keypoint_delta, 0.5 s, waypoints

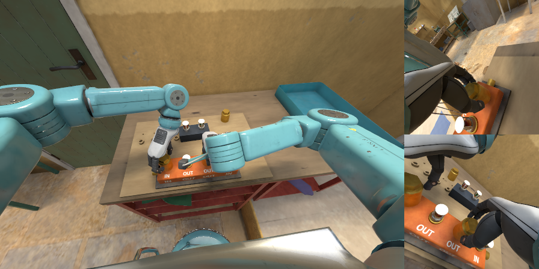R 20 419 245, -3 100 0, -4 -1 100, 46, tips 13 17 124, 24 77 125, 6 78 125. L -130 420 226, 1 100 0, 39 0 92, 47, tips 16 -16 124, 24 -78 125, 7 -78 125. Base. Head -8 51. Camera 535, 0 78 63, 100 0 0

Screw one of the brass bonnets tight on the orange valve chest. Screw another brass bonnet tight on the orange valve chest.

R498500503556499516452501473t501498500i500501500m500501500 L501500498441500505556501500t500501500i500499500m500499500 B499500500 E500500
